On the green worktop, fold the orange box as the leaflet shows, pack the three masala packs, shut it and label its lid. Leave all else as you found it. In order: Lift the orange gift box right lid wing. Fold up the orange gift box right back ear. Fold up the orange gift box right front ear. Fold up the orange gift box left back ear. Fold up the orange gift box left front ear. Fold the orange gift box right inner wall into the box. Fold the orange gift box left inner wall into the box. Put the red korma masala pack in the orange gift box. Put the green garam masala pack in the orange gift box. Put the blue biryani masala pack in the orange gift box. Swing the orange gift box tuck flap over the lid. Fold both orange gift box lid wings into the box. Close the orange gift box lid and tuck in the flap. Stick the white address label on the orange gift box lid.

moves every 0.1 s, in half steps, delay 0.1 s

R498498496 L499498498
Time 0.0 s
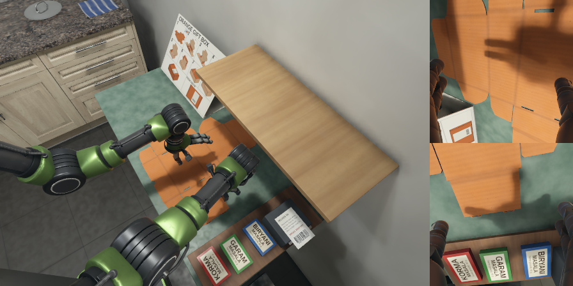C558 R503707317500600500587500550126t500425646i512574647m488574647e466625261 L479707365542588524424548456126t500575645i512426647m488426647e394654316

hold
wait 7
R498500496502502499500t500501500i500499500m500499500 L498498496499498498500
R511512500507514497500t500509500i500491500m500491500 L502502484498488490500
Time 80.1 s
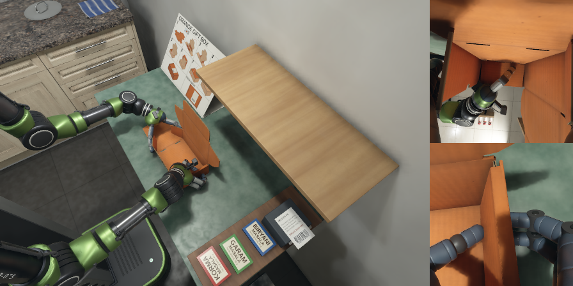C558 R486728349557576531553495415021t500474629i512512631m488512630e404666257 L450721385549544425584500555126t500587638i512425646m488422645e352666358

R497526497m500497499 Lm500499500
R498520496t500501500i500497499m500498500
R498506496502498499500 Lm500499500
R498490496504494500500
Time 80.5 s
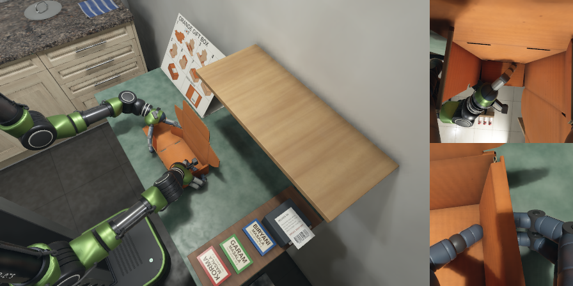C558 R486729349557577529552494415023t500473629i512513631m488513631e405666258 L449721385549544425584500555126t500587638i512425646m488421644e352666359

R498488496506494500500
Ri500497499
R497492497 Lm500501500
hold
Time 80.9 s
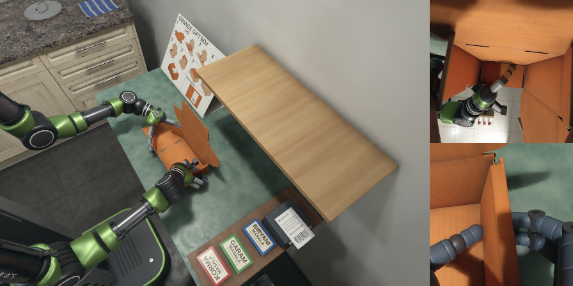C558 R486728349555577532554496416023t500473629i512513631m488513631e404666257 L450721385549544425584500555126t500587638i512425646m488421644e352666358

R497496499
hold
hold
R499494498503496503500t500501500 Lt500499501i500503501m500503501
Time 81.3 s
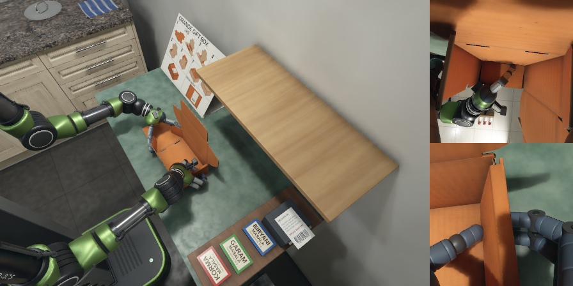C558 R486728349556577532554496416023t500473629i512513631m488513631e404666257 L450721385549544425584500555126t500587638i512425646m488421644e352666358

R499488498508492503500
R499488498508494503500
hold
Lt500499500
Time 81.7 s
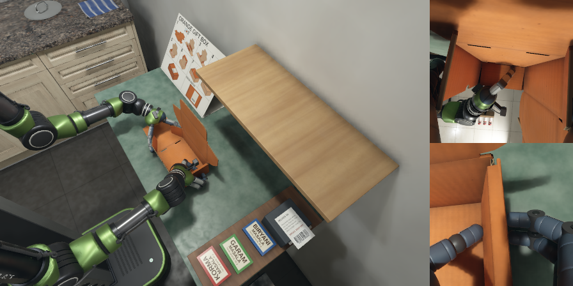C558 R486726349553577536556500417023t500472630i512513631m488513631e404666257 L450721385549544425584500555126t500586639i512427647m488422644e352666358

hold
Li500502500m500502501
hold
hold
hold
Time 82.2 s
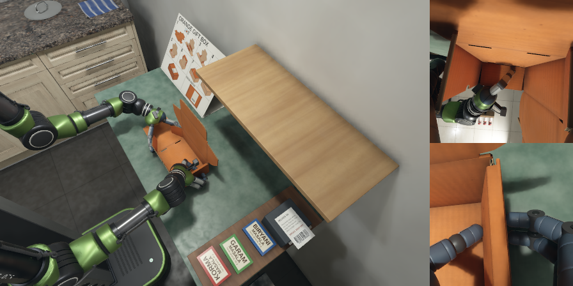C558 R486726349553577536556500417023t500472630i512513631m488513631e404666257 L450721385549544425584500555126t500586638i512428647m488423644e352666358

hold
R497496497
hold
hold
Li500501501
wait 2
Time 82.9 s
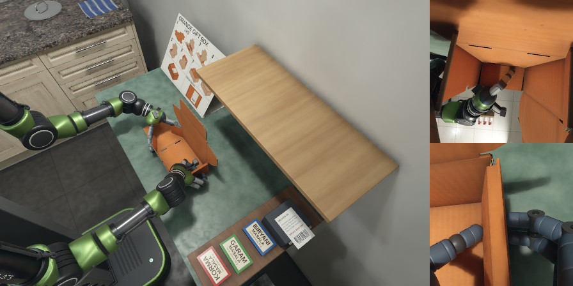C558 R486726349553577536556500417023t500472630i512513631m488513631e404666256 L450721385549544425584500555126t500586638i512427647m488423644e352666358

Rt500504499i500496498m500496498
R497496499t500508496i500494496m500494496
R497494499t500511495i500491495m500491495
R497492499
Rt500510495i500491495m500491495
Rt500511495i500490495m500490495
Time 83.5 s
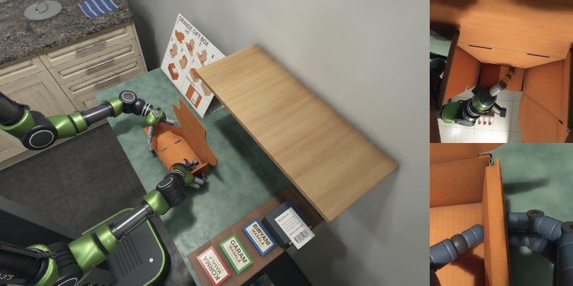C558 R486725349553576536556500417020t500475629i512512630m488512630e404666256 L450721385549544425584500555126t500586638i512427647m488423644e352666358

Rt500512494i500489494m500489494
Rt500512494i500489494m500489494
hold
hold
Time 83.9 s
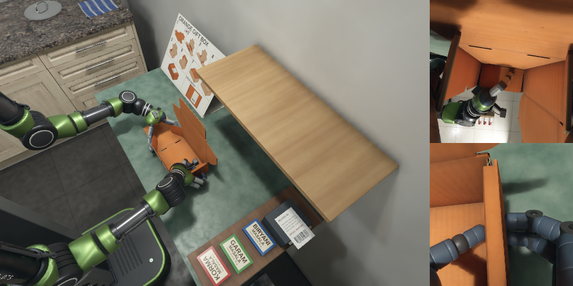C558 R486725349553577536556500417017t500477628i512510630m488511630e404666256 L450721385549544425584500555126t500586638i512427647m488422644e352666358

Rt500510495
hold
hold
hold
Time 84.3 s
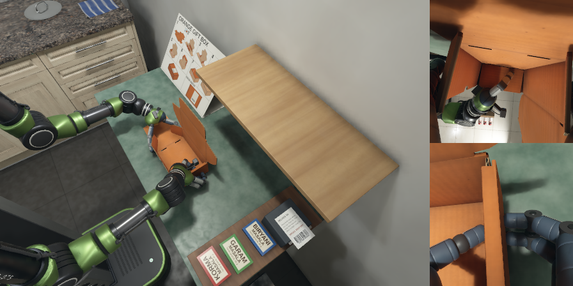C558 R486725349553577536556500417015t500478628i512510630m488510630e404666256 L450721385549544425584500555126t500586638i512427647m488422644e352666359

hold
R497506499497502497500t500506497i500493496m500493496
R497514499494506496500t500503499i500495498m500495497
R496520502491508495500t500501500i500497498m500497498
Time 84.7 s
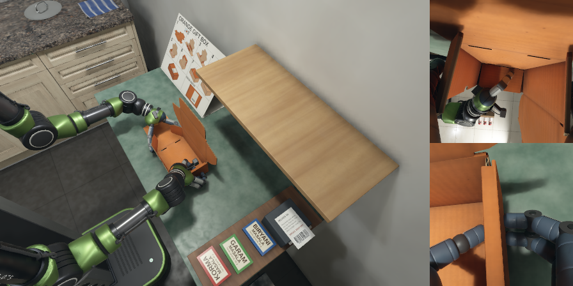C558 R486726349554577536556499417015t500478628i512509629m488510630e404666256 L450721385549544425584500555126t500586638i512427647m488422644e352666359

R498522501493508494500t500500501i500498499m500498499
R498524501t500499501 Lt500499501
R497530497t500499501i500498499m500499499
R497528497498502496500t500499501
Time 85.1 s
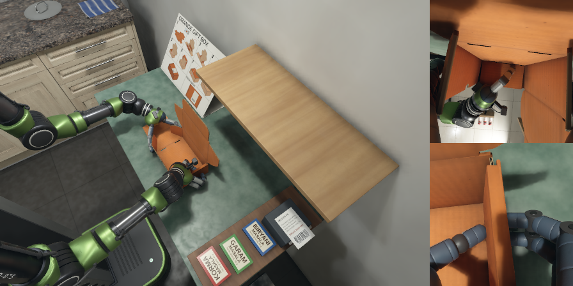C558 R486728349556577530553495415017t500476629i512510630m488510630e405666257 L450721385549544425584500555126t500587638i512427647m488422644e352666359

R497522497t500500499i500499500m500500499
R498506496505496496500
R500486496509494496500m500499500 Lm500501500
R500482496510494498500t500499500i500498499
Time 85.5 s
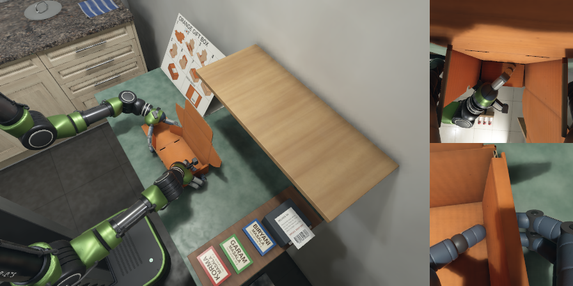C558 R485730349556578528552493415019t500475628i512512631m488511630e405666258 L449721385549544425584500555126t500586638i512427647m488423645e352666359

hold
Lm500501501
Ri500498499
hold
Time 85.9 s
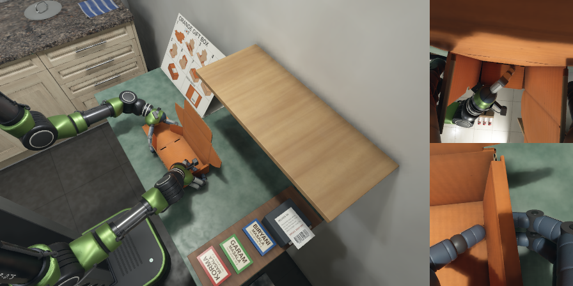C558 R486728349555577532553496415020t500475628i512512631m488511631e404666257 L450721385549544425584500555126t500586639i512428647m488423645e352666358

hold
hold
hold
R499500498 L498500496
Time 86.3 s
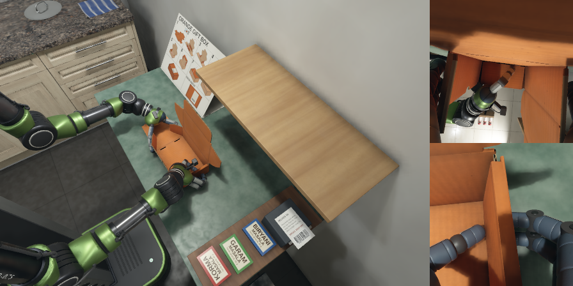C558 R486728349556577532554496416020t500474628i512512631m488511631e404666256 L450721385549544425584500555126t500586639i512428647m488423645e352666358

R500500500 L498502496
hold
L498502496
hold
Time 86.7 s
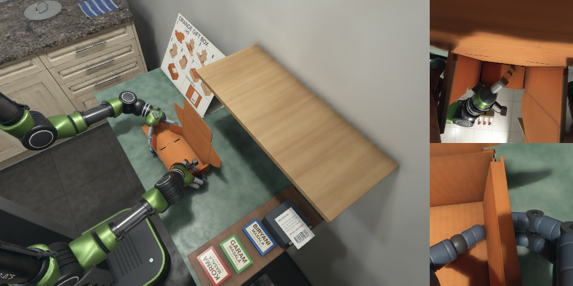C558 R486728349556577532554496416020t500474628i512512631m488511631e404666257 L450721385549544425584500555126t500586639i512428647m488423645e352666358

hold
L499500498
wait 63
R495502498491498510500 Lm500501500
R493504494484498520500 Lm500501500
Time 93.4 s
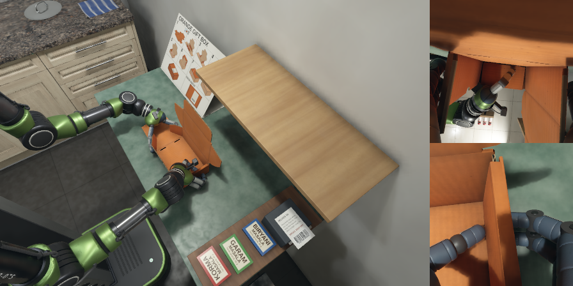C558 R486728349555577532554496416020t500474628i512512631m488511631e404666257 L450722385549544425583500555126t500586639i512428647m488423645e352666358

R492506492479498526500 Lt500501499i500499499m500499499
R491508493478498529500 Lt500503498i500497499m500497499
R491508493476498530500 Lt500504497i500496498m500496498
R491506493478498529500 Lt500506496i500493496m500493496
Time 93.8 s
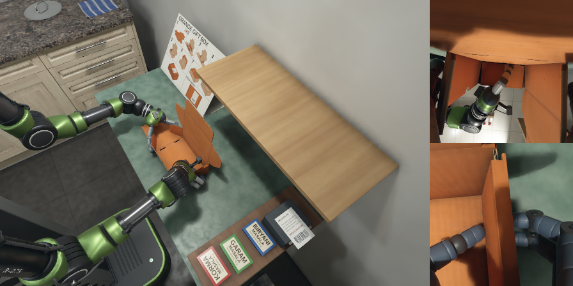C558 R484729348542588522556495417020t500474628i512511631m488511630e408666261 L450722385549544425584501555126t500588637i512426646m488421644e352666358

R493504494484500520500 Lt500505496i500489493m500491494
Li500490494m500494496
R497500497497500503500
Lt500497503
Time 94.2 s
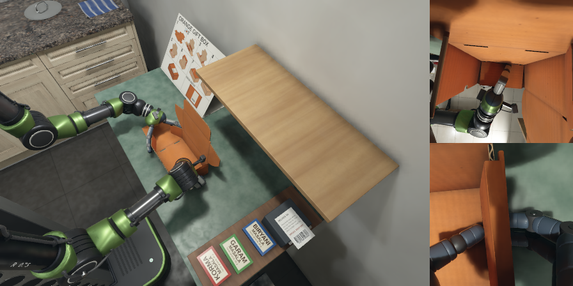C558 R483731347532594515557493418020t500474628i512511631m488511630e413666265 L450722385549544425584500555126t500593633i512415640m488414639e352666358

R499498498 Lt500498502i500500499m500501501
Rt500502500 Lt500497502i500505502m500504502
R501500497t500505498i500497498m500497498 Lt500496502i500506503m500505503
Rt500507498i500496498m500496498 Lt500496502i500505503m500505502
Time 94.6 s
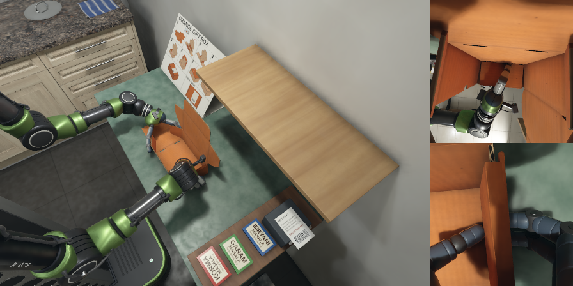C558 R483730347532594514557493418019t500474629i512511631m488511630e413666265 L450722385549544425584500555126t500590635i512417640m488415640e352666358

Ri500495498m500495498
R499500498t500507497i500494497m500495497 Lm500502501
Rt500508496i500493496m500494497 Li500501501
Li500501501
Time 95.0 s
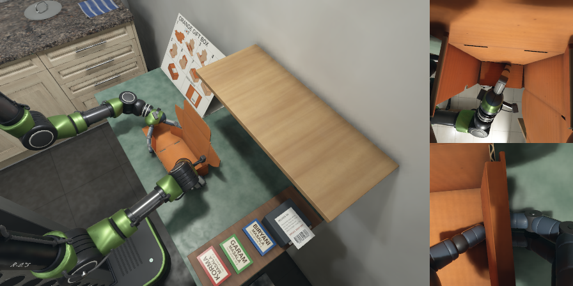C558 R483731347532594515557493418016t500476628i512510630m488509630e413666265 L450722385549544425584500555126t500587637i512420642m488419642e352666358

Rt500508497i500493497m500493497 Lt500499501
Rt500508497 Li500501501m500501501
Lt500498501i500501501m500502501
Lt500498501i500502501m500503502
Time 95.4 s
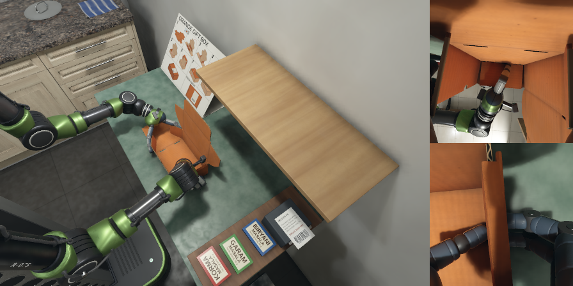C558 R483731347532594514557493418012t500479627i512508629m488508629e413666265 L450722385549544425584500555126t500587638i512421643m488419642e352666358

Lt500498501
Lm500503502
Rt500508496i500492497m500493497 Li500502501
Rt500510495i500491496m500492496
Rt500511495i500491496m500491496
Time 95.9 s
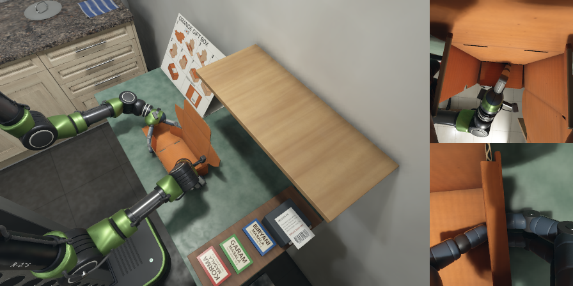C558 R483731347532594514557493418011t500479627i512508629m488507629e413666265 L450722385549544425584500555126t500586638i512422644m488419642e352666358

hold
Rt500509495i500491496m500491496 Lm500504501
Rt500508496i500490496m500491496
Lm500504502
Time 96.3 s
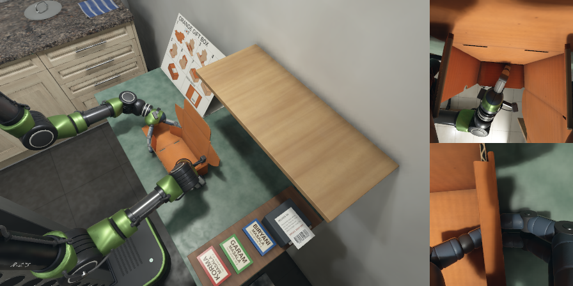C558 R483731347532594514557493418004t500484626i512505629m488505628e413666265 L449722385549544425584500555126t500586638i512423644m488420642e352666358

Rt500509496 Lt500497502i500502501
Lt500496502i500503501m500504502
Lt500495503m500505503
Rt500508496i500492495m500492496 Lt500495503i500504502m500506503
R496496500507502491500t500505498i500494497m500495498 Lt500492505i500506503m500509504
R494494500514504481500t500502499i500496498m500496498 Lt500491505i500508503m500510504
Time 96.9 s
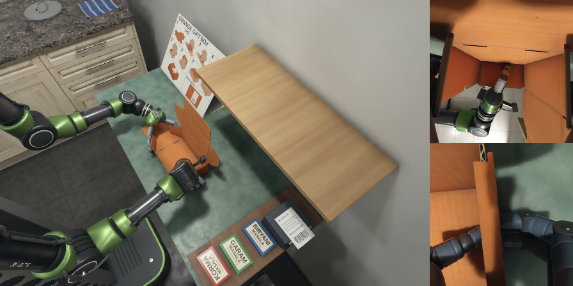C558 R483731347532594514557493418004t500483627i512505630m488504629e413666265 L449722385549544425583500555126t500585638i512424645m488420643e352666358

R495496504518504471500t500501500i500497499m500498499 Lt500490505i500509503m500510504
R499498509521504467500t500499500i500498498 Li500508503
R505504511520502465500t500499501m500498500 Lt500494504m500505503
R507510512519502468500t500498501i500497498 Lt500497502i500504502m500502501
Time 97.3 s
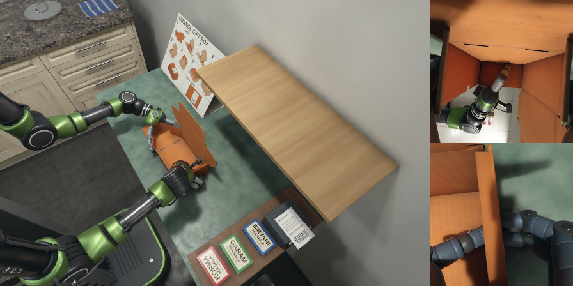C558 R484730348545587522554493416006t500483627i512506631m488506630e408666260 L449721385550544425583500555126t500581641i512428647m488426646e352666358

R506514508514500477500i500497498m500498499 Lt500498501i500503502m500501501
R502518506509500485500i500497499 Lt500499500i500502501m500500501
R501508502508498492500 Li500501500m500499500
R500498500507498495500i500498499m500497499
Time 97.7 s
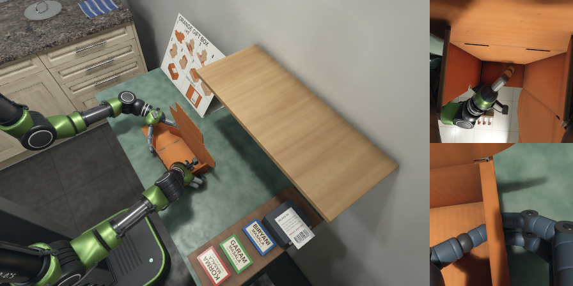C558 R485729349555579529553494415009t500481628i512507631m488507631e406666258 L449721385550544425583500555126t500582641i512428647m488425646e352666359

R500496500m500497499 Lt500499501i500500501
Rt500499500 Li500500501
hold
R497500499504498494500 Li500502500
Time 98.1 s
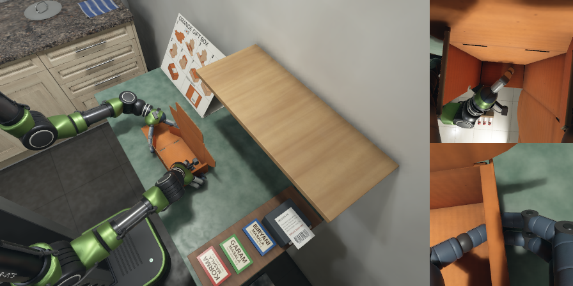C558 R486729349554578530553495416009t500481628i512507632m488507631e405666257 L450722385549544425584501555126t500582641i512425647m488423645e352666359

hold
Li500501500
R497502499 Lt500499500
R499500498500500500500 L499498498
hold
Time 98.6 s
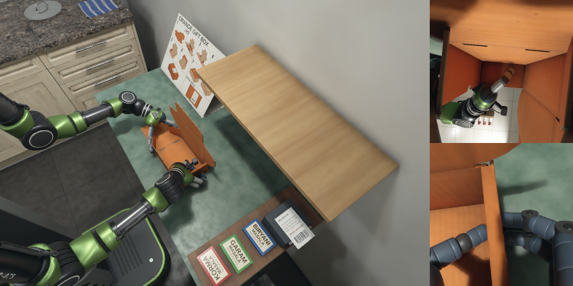C558 R486728350556577531554495416010t500480628i512507632m488507631e405666257 L449722385549544425583500555126t500583641i512425646m488423645e352666358

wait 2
Rm500498499 L499500498
hold
R497498499504498498500
R496496500505498496500 L499500498502500499500
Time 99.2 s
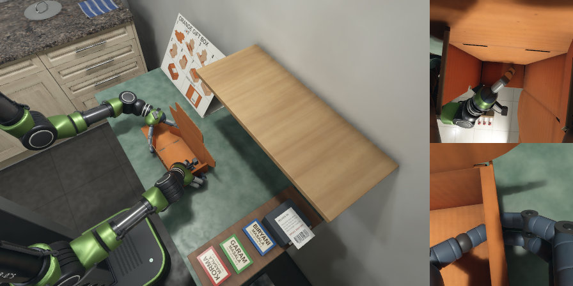C558 R486728349555577531554495416010t500480628i512507631m488507631e405666257 L449722385549544425584501555126t500583641i512426646m488423645e352666358

R496494500
hold
Lt500500501
hold
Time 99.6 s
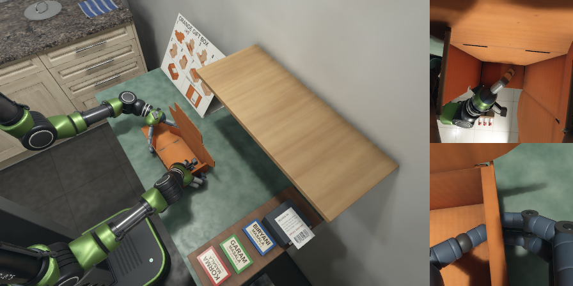C558 R486728349556576532554496416010t500480628i512507632m488507632e404666257 L449722385549544425584500555126t500583641i512425646m488423645e352666358

L501500497
hold
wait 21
R494498500499500503500 Lt500499500
R491496499495500504500t500496505i500504503m500504503 L499500498i500501500m500501500
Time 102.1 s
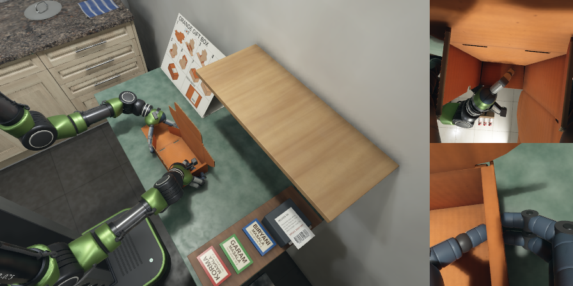C558 R486728350556576533554496416010t500480628i512507632m488507632e404666256 L450722385549544425584500555126t500584641i512425646m488422645e352666358

R487494501494498507500t500486511i500521511m500518510 L494500507503500501500t500501500i500499500m500499500
R487494501494498507500t500474516i500531513m500531515 L487500516505498502500t500502499i500498499m500498499
R487494501494500507500t500479511i500534510m500532509 L483500522509498505500t500504498i500496498m500496498
R489494500494500507500i500524505m500523504 L480500526509498505500t500505497i500496497m500496497
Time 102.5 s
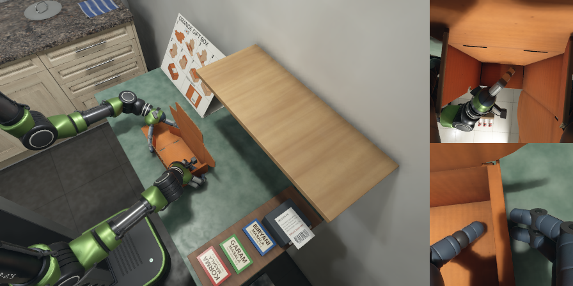C558 R484727350553579531555496417039t500467639i512524642m488523642e404666257 L449722386549545426583500555126t500584641i512424646m488421645e352666358

R487494501494500507500t500493502m500514501 L482498525509498505500t500509493i500487491m500489492
R490494502494500507500 L482498525509498505500t500506494i500487491m500489492
R490494502494500507500 L482498525509500505500t500503497m500492494
R490494502493500505500 L482500525509500505500
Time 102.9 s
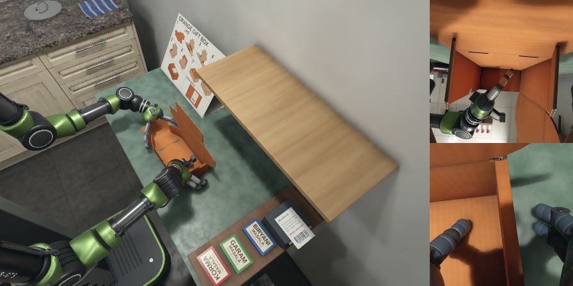C558 R482727350550582528555495417078t500452645i512547647m488547647e405666257 L446722391549551429583500556126t500592635i512414639m488413638e351666358

R491496499495500504500 L488500518
hold
L498498501501500502500
hold
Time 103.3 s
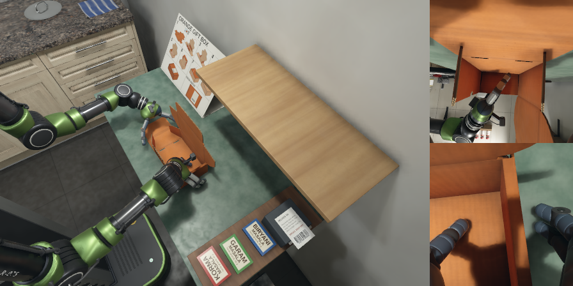C558 R480726350547584525555494417080t500451646i512548647m488548647e406666258 L444722394548554431583499556126t500593634i512409636m488409636e351666359

hold
hold
Lt500497502i500502502m500502502
Lt500492506i500508506m500508506
Lt500486509i500513509m500513509
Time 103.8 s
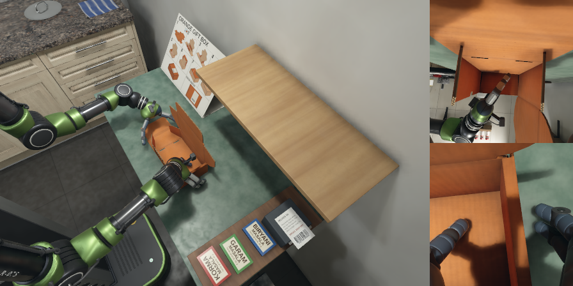C558 R480726350547584525555494417080t500451646i512548647m488548647e406666258 L444722394547555431583500556126t500592635i512409636m488409636e351666359

Lt500486509i500515509m500515509
Lt500490506
hold
hold
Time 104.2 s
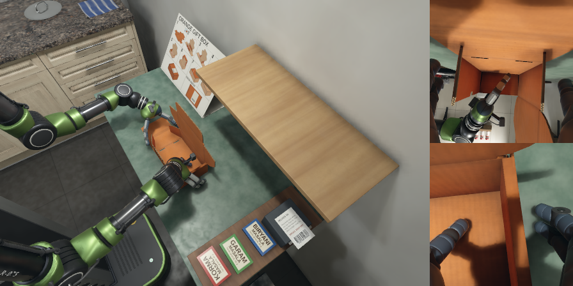C558 R480726350547584525555494417080t500451646i512548647m488548647e406666258 L444722394547555431583500556126t500577644i512424645m488424645e351666359

hold
R496498500499500503500 L496500502t500495500i500505500m500505500
R492496501495500504500 L494500502t500488500i500513500m500513500
R489494500494500507500 L495500504503500501500t500488500i500512500m500512500
R489494500494500507500 L495500504t500489500i500511500m500512500
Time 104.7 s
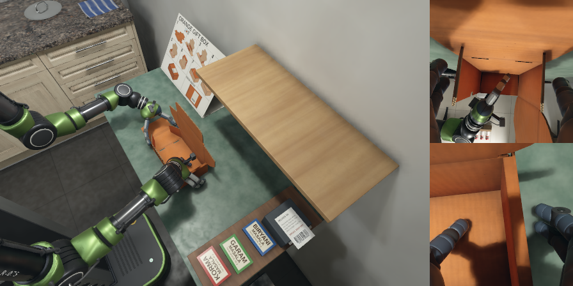C558 R480726350546585524555494417080t500451646i512548647m488548647e406666258 L443722395547555431583500556121t500570646i512432647m488432647e351666359

R489494500494500507500 L493500505503500501500t500489500i500512500m500512500
R487496501494500507500 L493500505503500501500t500489500i500511500m500500501
R487494501492500508500 L493500505t500498501i500501501m500502501
R489496500494500507500 L495500504503500501500t500491501i500505501m500508501
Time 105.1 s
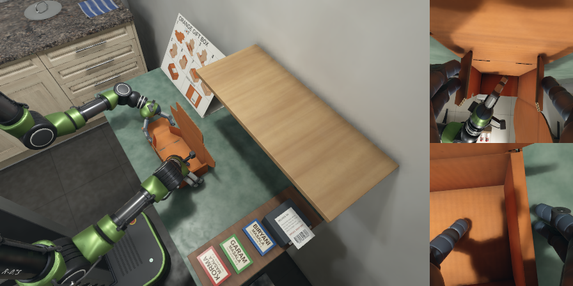C558 R478725351543588521556493417080t500451646i512548647m488548647e407666259 L442723396547556432583500556094t500556646i512447647m488443647e351666359

R494504500495500504500 L495500504t500478499i500516500m500522500
R496514500 L496500506503500501500t500475498i500519499m500522499
R497520499 L493502505t500479497i500517498m500520498
R499522498 L493502505503500501500t500489498i500511497m500514497
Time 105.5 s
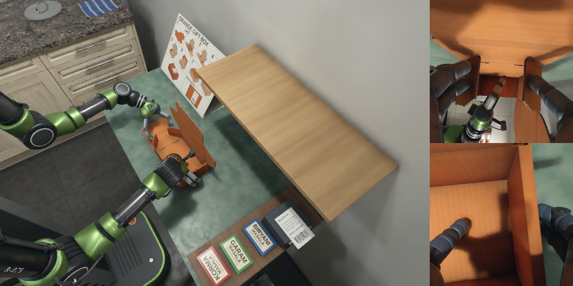C558 R477726351540590518556492417080t500451646i512548647m488548647e408666261 L442723397546557432583500556063t500538646i512460647m488457647e351666359

L493502505t500501500i500503498m500505498
R500518496 L496502506503500501500t500508501i500496499m500497498
Lt500509501i500493500m500494499
Rt500498501 L501500502501500502500i500494499
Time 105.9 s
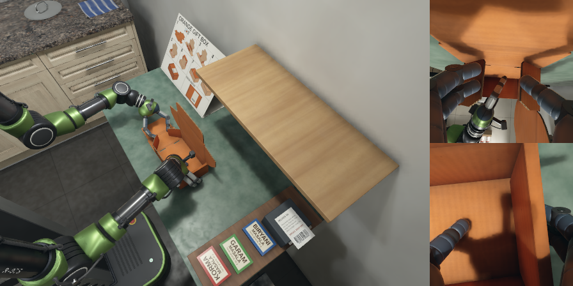C558 R477727351540590520556494417078t500452645i512548647m488548647e408666261 L441723398546558433583499556046t500531645i512468645m488468645e351666359

L500500500t500505500m500497500
Lt500504500i500497500m500498500
Lm500498500
Rt500497501 Lt500502500i500498500
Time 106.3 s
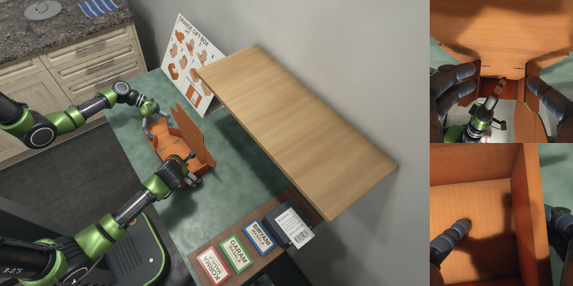C558 R477727351539590521556495418078t500452645i512548647m488548647e408666261 L440723398546559433583500556062t500540645i512462644m488461644e352666360

Lt500502500i500498500m500498500
hold
L503500501
Rt500497500 Lt500501500
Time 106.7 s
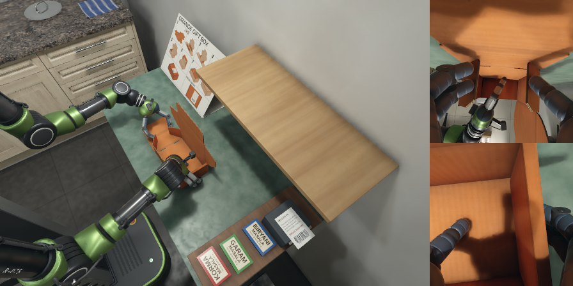C558 R477727351539590521556495417079t500452646i512548647m488548647e408666261 L440723398546559433583500556066t500543645i512459644m488459644e351666359

Rt500496500
hold
hold
L511500485
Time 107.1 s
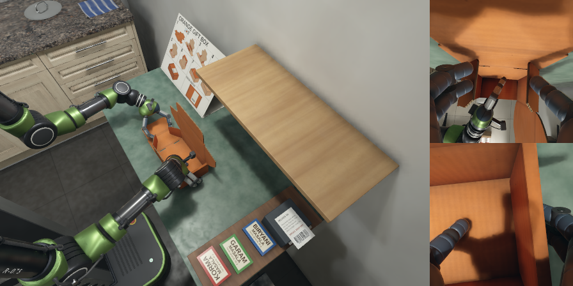C558 R477727351539590521556495417079t500452645i512548647m488548647e408666261 L441724399546559433583500556068t500544645i512459644m488459644e352666360

L522500471
L530502459
Rt500496501 L530500459
L528500462
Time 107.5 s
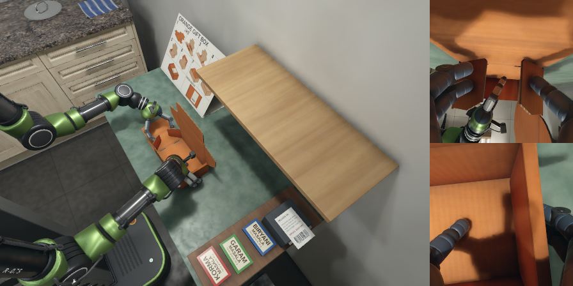C558 R477727351539590521556495417079t500452645i512548647m488548647e408666261 L444724394545559433583500556068t500544645i512459644m488458644e351666359

L525500466497500499500
Rt500495501 L524500468t500507500i500491502m500492502
L522500469497500497500m500491503
L522500471
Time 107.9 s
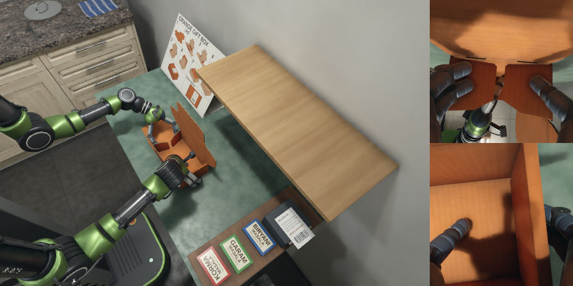C558 R477727351539590521556495418078t500452646i512548647m488548647e408666261 L448724389546558433583500556071t500545645i512455646m488457645e351666357

Rt500494500 L521500472497500499500
L521502472497500499500
L519502473
hold
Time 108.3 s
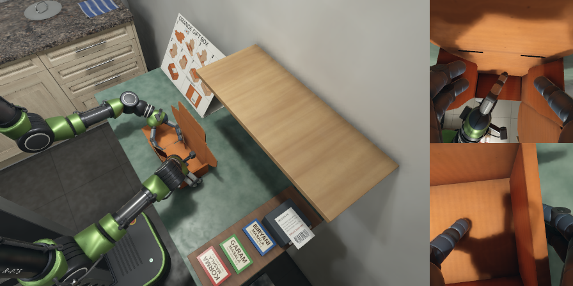C558 R477727351539590521556495417079t500451646i512548647m488548647e408666261 L452724384546557432583500556080t500549645i512451646m488453647e351666357

L508500488499500498500
Rt500494500
hold
L502500499
